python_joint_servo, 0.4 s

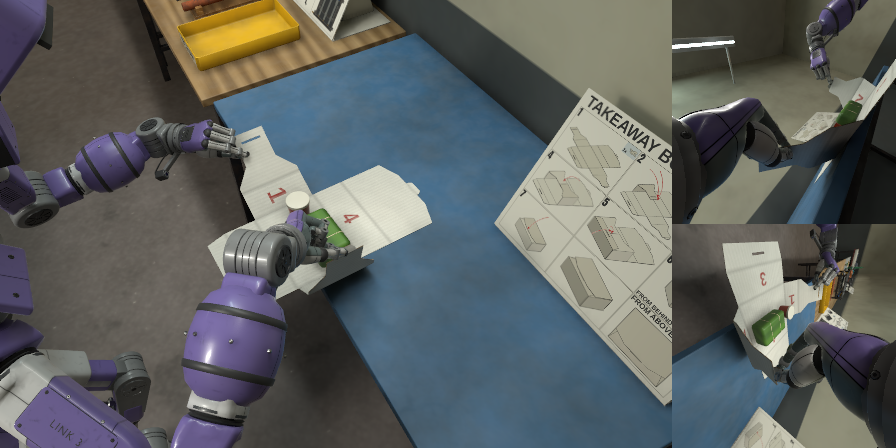R joints 72 54 -34 120 65 -63 -69, 562 -173 152, 79 -10 -60, -6 97 -24, 0, tips 17 42 124, 21 52 125, 6 45 63, -10 43 56. L joints 27 26 10 98 126 -53 -116, 523 214 76, 80 -48 -36, -3 56 -83, 0, tips 15 -40 124, 17 -52 125, 6 -44 65, -10 -42 58. Torso joints 371. Base. Camera 353 -712 867, 24 62 -75, 90 -44 -7
right.servo_j([1.256, 0.936, -0.597, 2.087, 1.127, -1.093, -1.206])
right.gripper.move(0.000)
right.move_thumb(0.017, 0.042, 0.124)
right.move_index(0.021, 0.052, 0.125)
right.move_middle(0.006, 0.045, 0.063)
right.move_ring(-0.010, 0.043, 0.056)
left.servo_j([0.468, 0.457, 0.177, 1.706, 2.206, -0.919, -2.021])
left.gripper.move(0.000)
left.move_thumb(0.015, -0.040, 0.124)
left.move_index(0.017, -0.052, 0.125)
left.move_middle(0.006, -0.044, 0.065)
left.move_ring(-0.010, -0.042, 0.058)
torso.move(0.371)
base.move(0.000, 0.000, 0.000)

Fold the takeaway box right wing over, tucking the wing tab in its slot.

right.servo_j([1.435, 0.841, -0.839, 2.124, 0.805, -1.437, -1.218])
right.move_thumb(0.018, 0.056, 0.119)
right.move_index(0.019, 0.038, 0.119)
right.move_middle(0.006, 0.045, 0.062)
left.move_thumb(0.017, -0.046, 0.122)
left.move_index(0.018, -0.046, 0.123)
left.move_middle(0.006, -0.045, 0.064)
left.move_ring(-0.010, -0.043, 0.058)
